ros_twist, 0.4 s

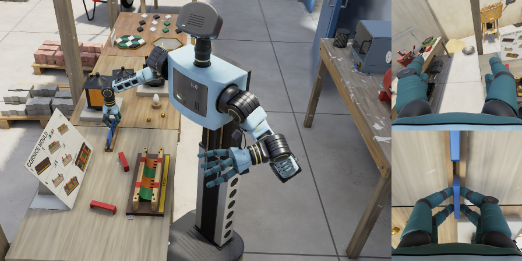R 134 -590 76, 0 0 -100, 71 -71 0, 6, tips 19 -11 130, 19 11 131, -19 12 131, -19 -11 131. L 386 366 580, 82 -52 -24, -57 -75 -33, 112, tips 19 66 131, 19 -66 131, -19 -66 131, -19 66 131. Base. Camera 993 926 1368, -56 -56 -62, -73 69 3

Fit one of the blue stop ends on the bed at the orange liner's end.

right_twist: {linear: {x: 0.001, y: 0.001, z: 0.078}, angular: {x: -0.02, y: 0.02, z: -0.02}}
right_gripper: {position: 0.000}
right_thumb: {thumb_x: 0.000, thumb_y: 0.000, thumb_z: 0.000}
right_index: {index_x: 0.000, index_y: 0.000, index_z: 0.000}
right_middle: {middle_x: 0.000, middle_y: 0.000, middle_z: 0.000}
right_ring: {ring_x: 0.000, ring_y: 0.000, ring_z: 0.000}
left_twist: {linear: {x: 0.000, y: 0.000, z: 0.000}, angular: {x: 0.00, y: 0.00, z: 0.00}}
left_gripper: {position: 0.112}
left_thumb: {thumb_x: 0.000, thumb_y: 0.000, thumb_z: 0.000}
left_index: {index_x: 0.000, index_y: 0.000, index_z: 0.000}
left_middle: {middle_x: 0.000, middle_y: 0.000, middle_z: 0.000}
left_ring: {ring_x: 0.000, ring_y: 0.000, ring_z: 0.000}
cmd_vel: {linear: {x: 0.000, y: 0.000}, angular: {z: 0.000}}
